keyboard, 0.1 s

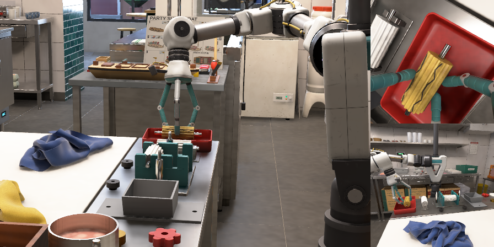R -13 420 1688, 1 94 -34, 5 34 94, 37, tips 0 -35 199, 14 15 197, -13 15 197. Base. Camera 1309, 0 23 97, 100 -2 0

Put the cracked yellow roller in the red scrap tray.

> f3 x15 thumb 0 -5 1 index 0 3 0 middle 0 3 0
